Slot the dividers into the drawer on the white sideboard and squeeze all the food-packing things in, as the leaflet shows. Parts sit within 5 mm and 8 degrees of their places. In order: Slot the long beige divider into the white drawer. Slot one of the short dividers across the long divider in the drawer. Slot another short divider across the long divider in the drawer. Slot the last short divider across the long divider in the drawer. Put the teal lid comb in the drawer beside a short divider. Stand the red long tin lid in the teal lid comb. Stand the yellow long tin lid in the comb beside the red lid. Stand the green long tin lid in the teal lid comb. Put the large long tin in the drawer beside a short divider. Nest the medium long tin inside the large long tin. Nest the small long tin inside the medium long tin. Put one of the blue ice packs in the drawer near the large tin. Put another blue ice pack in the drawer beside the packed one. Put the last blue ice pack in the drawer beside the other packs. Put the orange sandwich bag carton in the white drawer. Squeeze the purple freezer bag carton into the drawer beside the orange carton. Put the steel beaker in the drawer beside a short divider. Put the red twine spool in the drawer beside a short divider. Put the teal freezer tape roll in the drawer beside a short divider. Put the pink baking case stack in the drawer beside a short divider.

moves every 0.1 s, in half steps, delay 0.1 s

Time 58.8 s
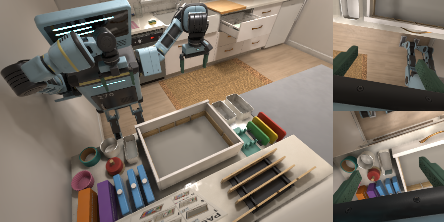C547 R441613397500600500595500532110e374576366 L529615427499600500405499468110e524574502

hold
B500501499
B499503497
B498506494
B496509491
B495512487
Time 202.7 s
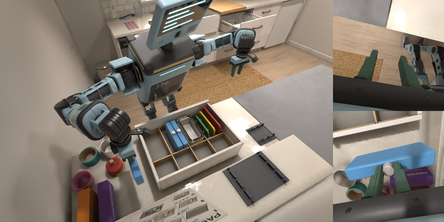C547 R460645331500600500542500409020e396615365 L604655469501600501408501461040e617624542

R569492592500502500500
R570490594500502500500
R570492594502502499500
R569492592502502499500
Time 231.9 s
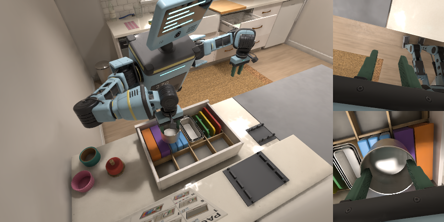C547 R499654364499600501408500461067e421610357 L604655469501600501408501461040e617624542

R611494500e608492499
R612494497e610490507
R612494497
R610494498
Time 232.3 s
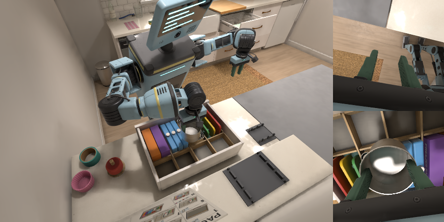C547 R524653363499600501408500461067e445608356 L604655469501600501408501461040e617624542

R610494498
R612494497
R611498496
R605506497
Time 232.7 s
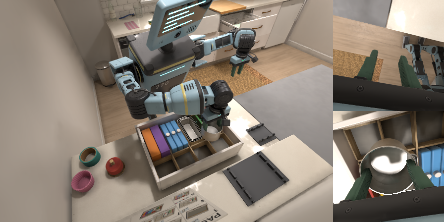C547 R548652363499600501408500461067e469607363 L604655469501600501408501461040e617624542

R578528497
R550550496497500499500
R522564495
R505568497
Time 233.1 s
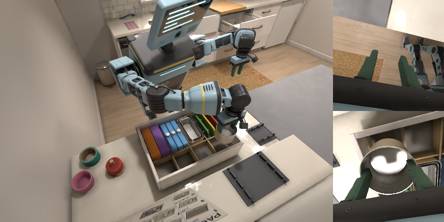C547 R563659363499600500408500461067e487611372 L604655469501600501408501461040e618624542

R501564497
R500554500
R499532498
hold
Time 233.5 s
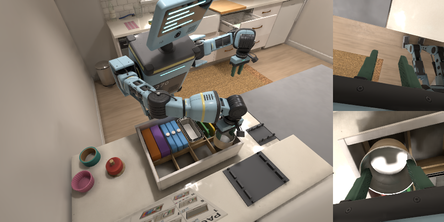C547 R563672363500600500408500461067e487618371 L604655469501600501408501461040e617624542

hold
hold
R499510503
R499520503
R498524501
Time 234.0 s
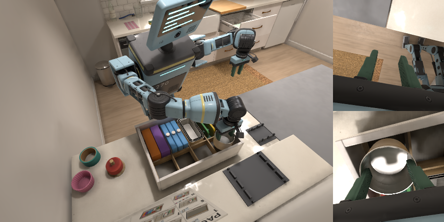C547 R563673363500600500408500461067e487619371 L604655469501600501408501461040e617624542

R500524500
R500530500
R500538500
R500540500
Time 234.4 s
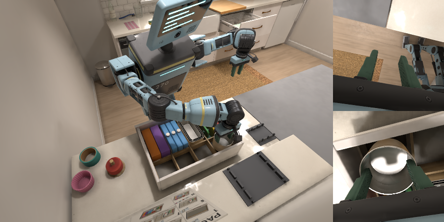C547 R563679363500600500408500461067e487622371 L604655469501600501408501461040e617624542

R500538500
R498524501
hold
hold
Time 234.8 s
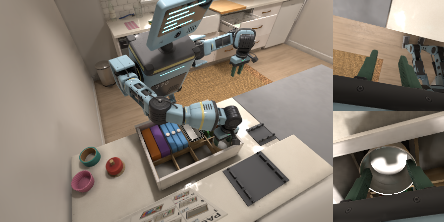C547 R563686363500600500408500461066e487626371 L604655469501600501408501461040e617624542

R501502502500500500490
R501502502500500500490
R501502502500500500490
R500500500500500500497
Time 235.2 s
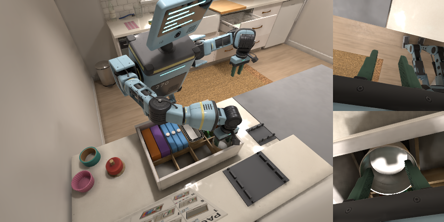C547 R563687363500600500408500461057e487626371 L604655469501600501408501461040e617624542

R499484498
R497454499
R478432496500500500488
R445434491
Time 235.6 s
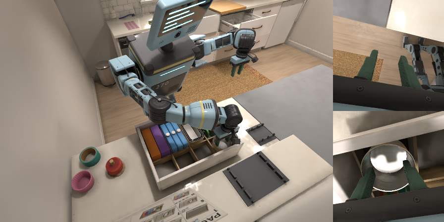C547 R563683363500600500408500461054e487624370 L604655469501600501408501461040e617624542

R417452485
R399474481
R390490481e390486454
R389494482e390488463
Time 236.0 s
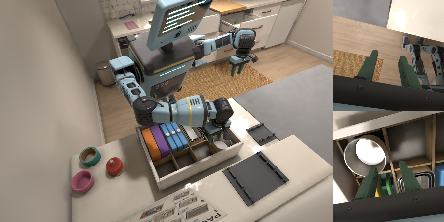C547 R544672359500600500408500461042e465617359 L604655469501600501408501461040e617624542

R389494482e390490472
R389496482
R388496480
R389494479
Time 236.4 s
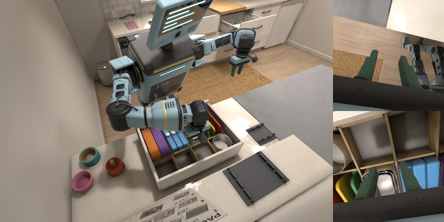C547 R523671356500600500408500461042e447616355 L604655469501600500408501461040e617624542

R389492479
R390494481
R390494481
R390494481
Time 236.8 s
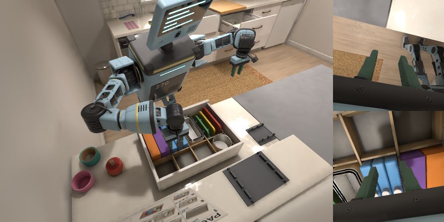C547 R499669352500600500408500461042e423617355 L604655469501600501408501461040e617624542

R389494479e395506533
R390494481e399504540
R390494481e406508545
R390494481e407512551
